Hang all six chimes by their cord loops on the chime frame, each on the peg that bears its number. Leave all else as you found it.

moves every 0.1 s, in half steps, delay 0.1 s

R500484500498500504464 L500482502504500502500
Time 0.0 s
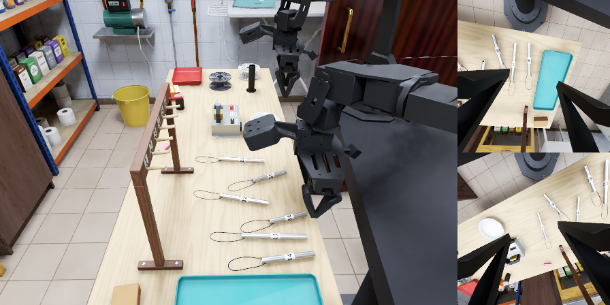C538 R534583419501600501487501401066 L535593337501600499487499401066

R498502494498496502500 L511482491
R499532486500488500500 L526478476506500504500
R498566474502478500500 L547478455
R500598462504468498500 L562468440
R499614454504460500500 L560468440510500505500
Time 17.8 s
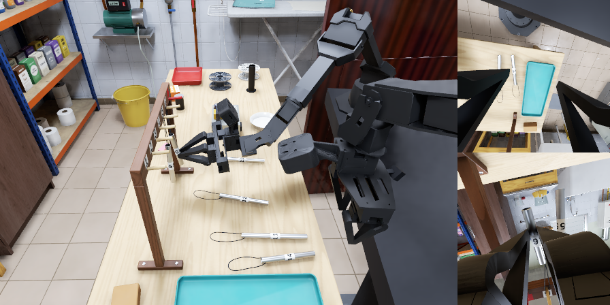C538 R467606391401508493508510401011 L546594325501600499487499401066

hold
hold
R498478496498500506513
R498480496
R498480496498500504500
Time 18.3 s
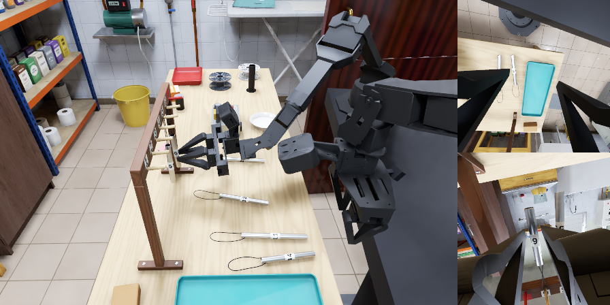C538 R467607390400506492508511401024 L546594325501600499487499401066

hold
hold
hold
hold
R514456495494500498500
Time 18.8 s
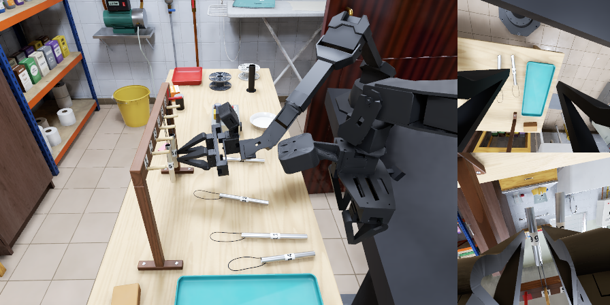C538 R467607391400506492508511401024 L546594325501600499487499401066

R530440496491500489500
R554432499489500477500
R568416502486500469500
R575428513486502461500
R577448523487504457500
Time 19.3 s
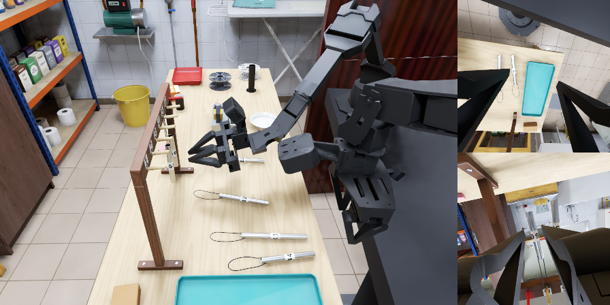C538 R475608392403522494509509401024 L546594325501600499487499401066

R574468539489508455500
R571478549491512453506
R567484554493514453500
R565486556491516453500
R564488560491516453500
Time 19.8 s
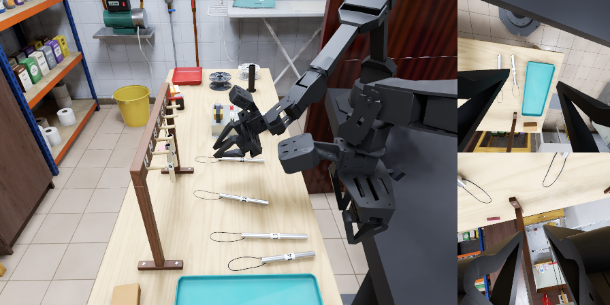C538 R489612400416554500505507400030 L546594325501600499487499401066

R566492560489516453500
R568492560489516453500
R569492556489516453500
R565492552489514455500
R559490546490514461500
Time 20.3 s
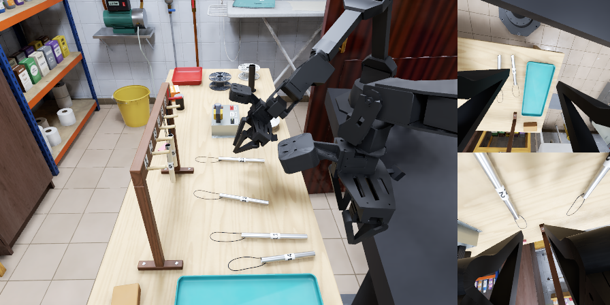C538 R503620412441580506497506400030 L546594325501600499487499401066

R544482533490510471500
R529474522491508483500
hold
hold
R496462500
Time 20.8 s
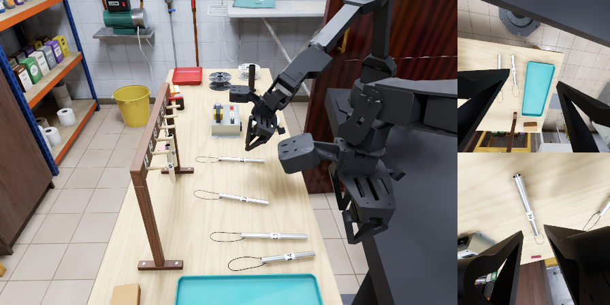C538 R511623418458590507493505400030 L546594325501600499487499401066

hold
hold
R494482498496500502500
R494510498496500494500
R494534496497500484500
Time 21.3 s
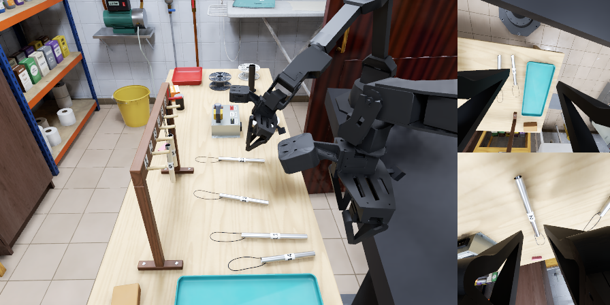C538 R511623418459591507493504400030 L546594325501600499487499401066

R496554496497502478500
R498556498497502476500
R498546498495502480500
R496528498495502486500
hold
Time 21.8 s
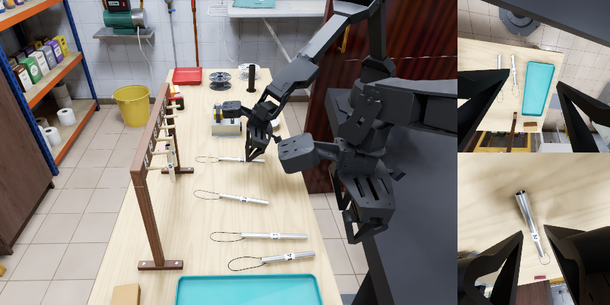C538 R512634418473596506493505400030 L546594325501600499487499401066

hold
R490492497498502502493
R490490497
hold
hold
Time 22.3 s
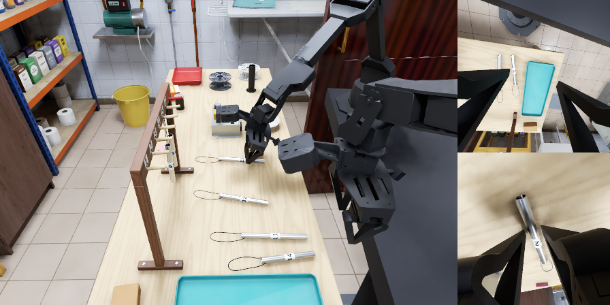C538 R513636418476597506493504400023 L546594325501600499487499401066

R490488497498500504477
hold
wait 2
R492454498497500510500
R492420494497500518500
R481378477496496530500
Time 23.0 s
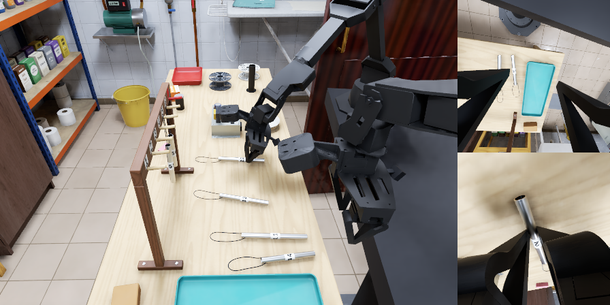C538 R512636418475597506492504400011 L546594325501600499487499401066

R469340450491492542500
R459330421489486549500
R454338401489482553500
R451366387489478551500
R453390381491476550500
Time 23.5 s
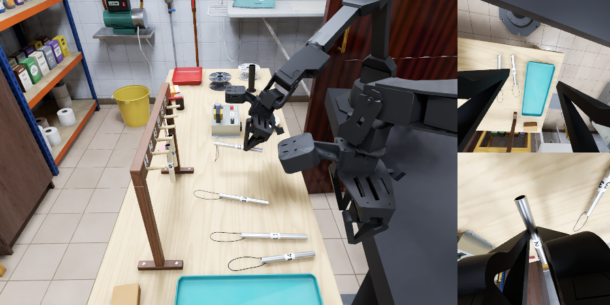C538 R509619411457590504496502400011 L546594325501600499487499401066

R453394379491476548500
R455396381493476548500
R457394379493476548500
R459390379493476548500
R459388381491476548500
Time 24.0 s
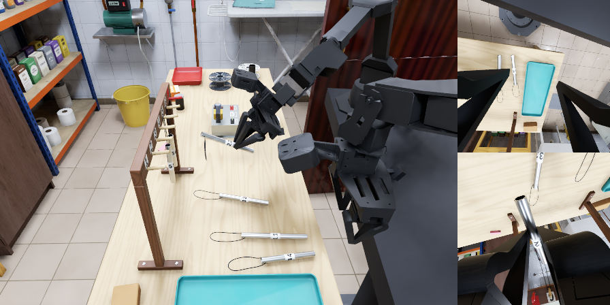C538 R501602390433574492511500401011 L546594325501600499487499401066

R461388383491476548500
R461386383493476550500
R465386384493476550500
R469394390493478546500
R474404404494480540500
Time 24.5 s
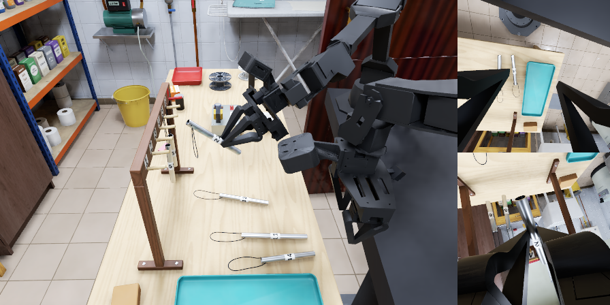C538 R493584368417551479526502403011 L546594325501600499487499401066

R480424431494486530500
R487442455495490520500
hold
R497466486
hold
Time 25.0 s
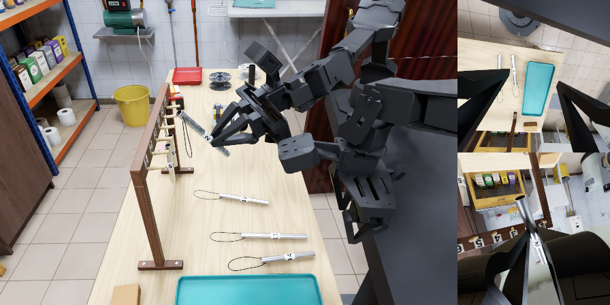C538 R489575356412537470534505406011 L546594325501600499487499401066

hold
hold
hold
hold
hold
